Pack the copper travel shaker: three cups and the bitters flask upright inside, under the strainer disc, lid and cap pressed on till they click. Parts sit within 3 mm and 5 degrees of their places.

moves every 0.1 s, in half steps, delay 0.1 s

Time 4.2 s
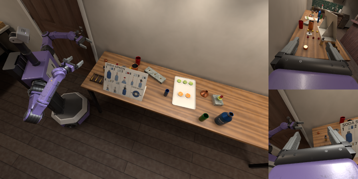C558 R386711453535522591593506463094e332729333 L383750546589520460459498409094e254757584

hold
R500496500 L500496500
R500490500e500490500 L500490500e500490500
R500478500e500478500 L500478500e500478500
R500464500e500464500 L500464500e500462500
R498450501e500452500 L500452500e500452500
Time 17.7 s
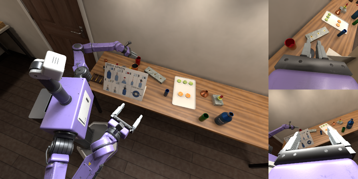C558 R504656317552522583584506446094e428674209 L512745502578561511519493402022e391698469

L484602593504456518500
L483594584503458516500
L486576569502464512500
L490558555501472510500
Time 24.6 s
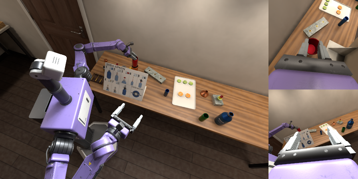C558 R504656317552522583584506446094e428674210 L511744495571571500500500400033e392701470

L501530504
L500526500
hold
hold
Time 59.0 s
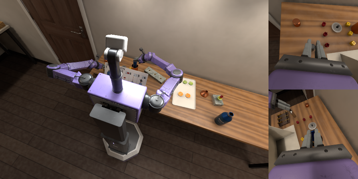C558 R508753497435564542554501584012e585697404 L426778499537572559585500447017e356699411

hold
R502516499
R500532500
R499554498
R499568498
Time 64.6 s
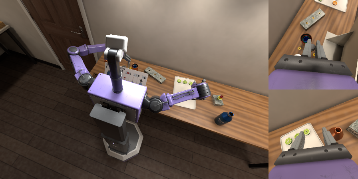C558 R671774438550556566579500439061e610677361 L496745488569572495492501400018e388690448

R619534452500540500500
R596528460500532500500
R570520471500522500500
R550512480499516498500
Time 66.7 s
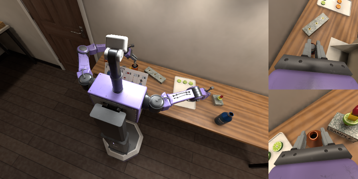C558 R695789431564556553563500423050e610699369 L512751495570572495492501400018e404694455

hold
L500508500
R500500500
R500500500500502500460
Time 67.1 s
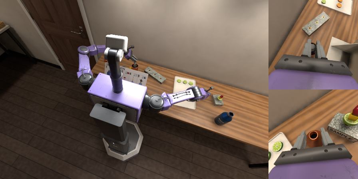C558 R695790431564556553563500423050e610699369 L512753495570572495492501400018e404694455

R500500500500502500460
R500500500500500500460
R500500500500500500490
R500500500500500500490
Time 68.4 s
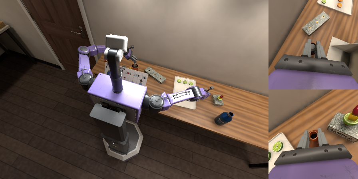C558 R695789431564556552563500422031e610699370 L512755495569572495492501400018e404696455

L500584500
L500584500
L500576500
L500556500
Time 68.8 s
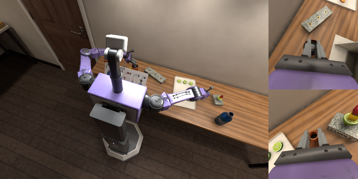C558 R695789431564556552563500422031e610699370 L512768496570572495491501400018e406702455

L498540501
hold
hold
hold
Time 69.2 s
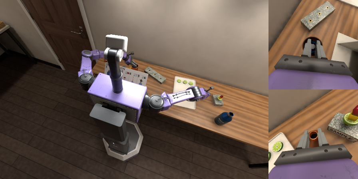C558 R695789431564556552563500422031e610699370 L512773496570572495492501400018e407705455

hold
hold
L500500500500500500512
hold
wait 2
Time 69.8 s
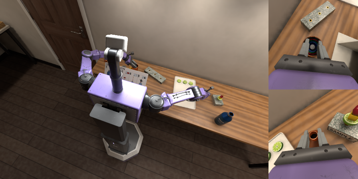C558 R695789431564556552563500422031e610699370 L512773496570572495492501400030e407705455

L500490500
L500472500
L496458501
L489454504
L471458513500500500506
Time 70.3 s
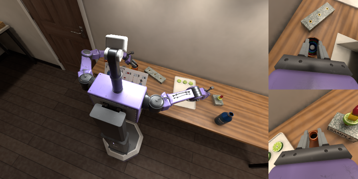C558 R695789431564556552563500422031e610699370 L511769496570572495492501400030e406702455

L442464523
L413476535498498501508
L386490543498496501500
L376514546498490501507
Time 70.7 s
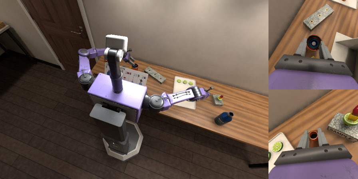C558 R695789431564556552563500422031e610699370 L502764499569572495492501400043e398700453

L379544543500486500500
L396574537500482500500
L418598531498480501500
L437602526498478501500
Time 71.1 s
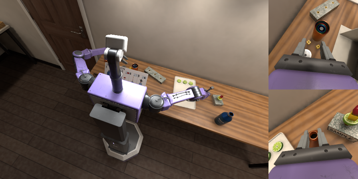C558 R695789431564556552563500422031e610699370 L484771506570572500500501400050e390704449

L457590522498480501500
L470568517500482500500
L481544511
L487526507500492500500
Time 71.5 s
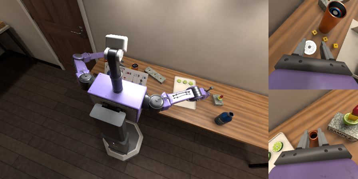C558 R695789431564556552563500422031e610699370 L477784509569572507510499401050e390710447

L493512505
hold
hold
hold
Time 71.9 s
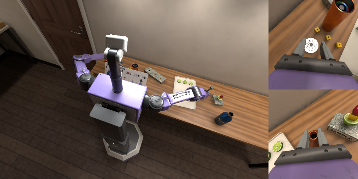C558 R695789431564556552563500422031e610699370 L476787510569572508513499401050e390710447

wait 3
L505516502502500499491
L510534503503500501483
L515548505
L515550505
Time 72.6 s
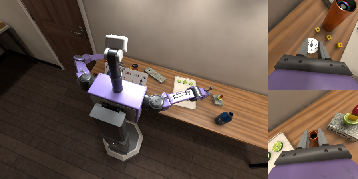C558 R695789431564556552563500422031e610699370 L477789510569572509513500401033e392713448

L514542504
L510530503
L505518502
L503508501500500500497
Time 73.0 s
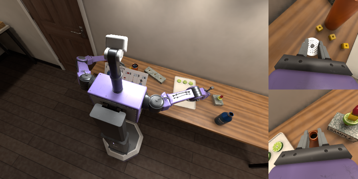C558 R695789431564556552563500422031e610699370 L479796511569572509513500401033e395716449

hold
hold
L500500500
L500500500500500500475
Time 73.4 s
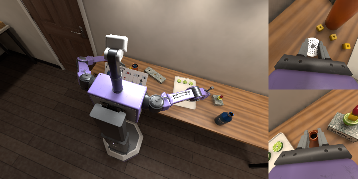C558 R695789431564556552563500422031e610699370 L479797511569572509513500401030e396716449

hold
hold
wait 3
L500480500
L500456500
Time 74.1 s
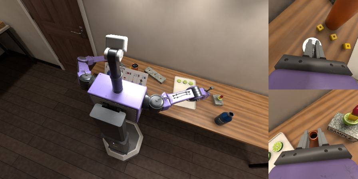C558 R695789431564556552563500422031e610699370 L479797511569572509513500401012e396716449

L499422498500504500500
L502396495500506500500
L516380486500508500500
L537374478500508500500
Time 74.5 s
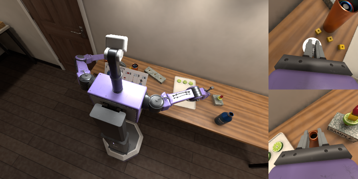C558 R695789431564556552563500422031e610699370 L479785511569572508511501401012e391709448

L561384470
L575402467
L575428467500500500500
L565448473500498500500
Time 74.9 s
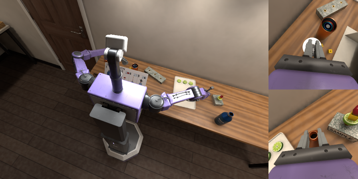C558 R695789431564556552563500422031e610699370 L488767507569572506508501400012e392701450

L544468480
L529478487
hold
L508494497
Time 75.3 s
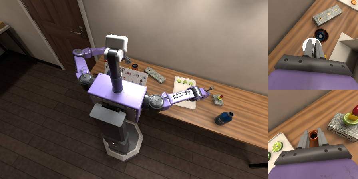C558 R695789431564556552563500422031e610699370 L495762504569572507509501400012e394698451

hold
hold
hold
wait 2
L518500491
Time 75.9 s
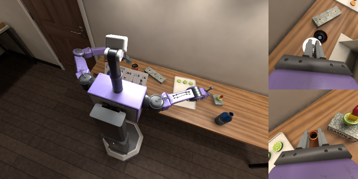C558 R695789431564556552563500422031e610699370 L496761503569572507509501400012e394698451

L540500482
L565502468
L582506462500498500500e550488521
L576512464e549488519
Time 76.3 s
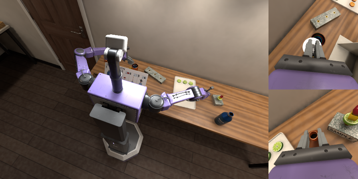C558 R695789431564556552563500422031e610699370 L504762500569572507509500400012e398697453

L560520472
L536528483
L518532491
L507532495
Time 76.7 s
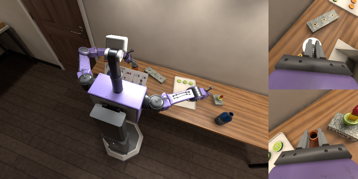C558 R695789431564556552563500422031e610699370 L512766496569572507510500400012e404697455

L500526500
hold
L500508500
hold
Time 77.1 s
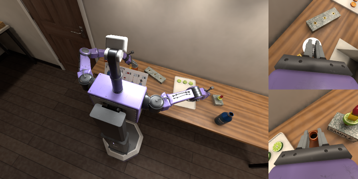C558 R695789431564556552563500422031e610699370 L512769496569572507510500400012e405699455

hold
hold
L500500500500500500517
hold
hold
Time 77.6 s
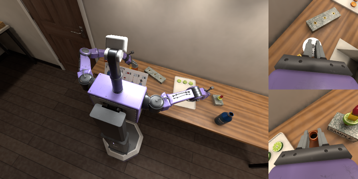C558 R695789431564556552563500422031e610699370 L512769496569572507510500400029e405699455

hold
R500496500 L500498500
R498480501 L500482500
R494458502500496500500 L498468501
R481434507502488499500 L487460507500494500500
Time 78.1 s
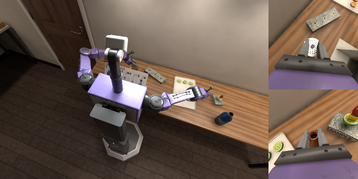C558 R695787432564556553563500423031e610697369 L512767496569572507510500401029e405698455

R462418513503480501500e515432435 L472464512500486500506
R438414524506472504500e516434418 L449468524500474500500
R414414533508466506500e513442406 L430472535499466498507
R392420543512464509500e508454404 L411474548499458498500
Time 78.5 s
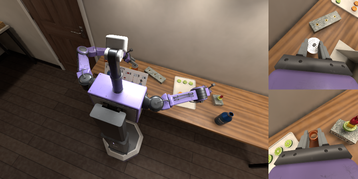C558 R687775434556556561572503431031e612686359 L506762499568572515521500402041e399693453

R375426549512460511500e504468403 L399478555500452500507
R362434553515460512500e501484406 L391480558500450500500
R356442555516458509500e500506411 L389484558500448500506
R352450555518458509500e501524419 L389488558500448500500
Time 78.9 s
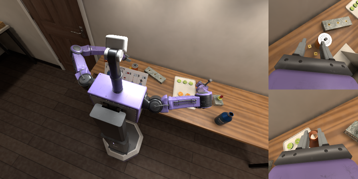C558 R668764442539554575584511447031e613681345 L490758508562572532545500411054e390687449

R350458555517458507500e501544425 L388492561500448500506
R347464554517458507500 L386498562500448500500
R353472552515460505500 L389504558500450500506
R377480543512466504500 L409506547500460500500
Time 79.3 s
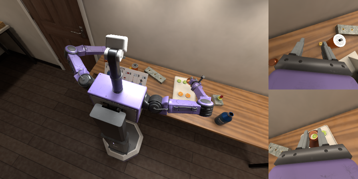C558 R645759450520548585593518468031e613688335 L472758517551572547568500427066e383686444

R411486531509476501500 L434508534500472500500
R440492521506482500500 L455508522500480500500
R452496515504486501500 L466508516500484500500
R456498513504488501500e499526492 L467510516500484500500
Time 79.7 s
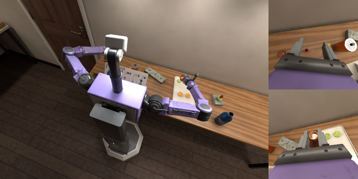C558 R632757454509545589596520480031e613694332 L463759522544572554578500437066e380687442

R457496511504488499500e499520496 L467508516500486500500
R456494513504488499500 L467508516500486500504
R458494513504488499500 L469508515500486500500
R460496512504488499500 L471510513500486500500
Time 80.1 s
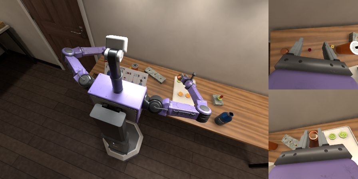C558 R626756456504543590597519486031e613696332 L458760525540572557582500443070e379688441

R464498511504488499500 L472512512500488500500
R464498511504488501500 L474514511500488500500e496506501
R464498511503488501500e499514504 L474514511500488500500e497504503
R464496511503490501500e500494513 L474512511500488500500e499498503
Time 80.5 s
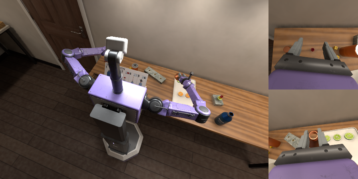C558 R620756458499541591598519493031e613700332 L454763526536572560586500449070e378690440

R464498511502490499500 L472512512500488500500
R462498511503490497500 L472514512501488502500
R450498515505484496500e500506513 L464522513501484502500
R418498525504474494500 L443540520500472500500
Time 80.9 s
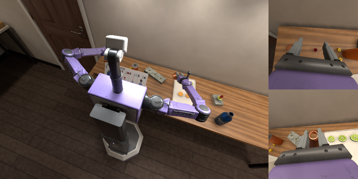C558 R614756460494541591598518498031e613699334 L449765528531572562589500455070e378690441

R385502534506464492500 L423558527500460500500
R360500543505456490500 L410576532500452500500
R350502545502452489500e502530552 L404584530500450500500e505524507
R350500545502452487500e501526561 L408584526500452500500e512540511
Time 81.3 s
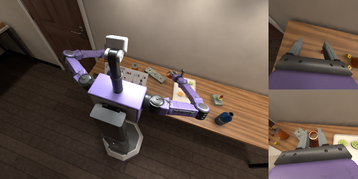C558 R595756466477539589597513519031e614701340 L437775533517572567597500476070e378695441

R353504539499452485500e499522568 L417576523500456500500
R355502539497452484500e496514580 L430562518500464500500
R360502537495452485500e493504589 L445546513500472500500
R362498536494452483500 L461528510500482500500
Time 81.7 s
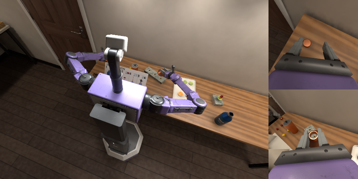C558 R572757472458543580590506544031e613704352 L425786536502572569600500497070e380700443

R364496535494452483500 L475514507500488500500
R365494533492452484500
R367492532493452486500
R369488532492452488500
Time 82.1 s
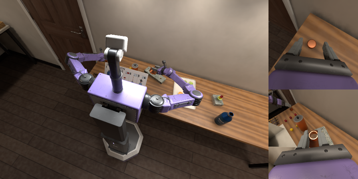C558 R551756478443550565575501566031e610703367 L422788537499572569600499502070e381701443

R377484529492456490500
R392482525495462491500
R414484520496470495500 L500500500
R437488514499480496500
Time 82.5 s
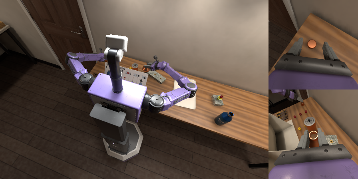C558 R533754482433555549559500581031e604703381 L422788537499572569600500503070e381701443

R458490508500486500500
hold
R490496501
R498498501500500500500
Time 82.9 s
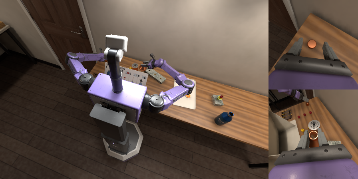C558 R528753484430556545554500584031e602703385 L422788537499572569600500502070e381701443

hold
hold
hold
hold
R483500512 L498516507501500502495
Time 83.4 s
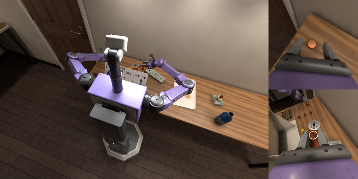C558 R528753484430556545554500584031e602703385 L422788537499572569600500502070e381701443

R464500523 L498534511501500502489
R438500541 L498548518
R419500554 L498552520
R413504559 L498544518
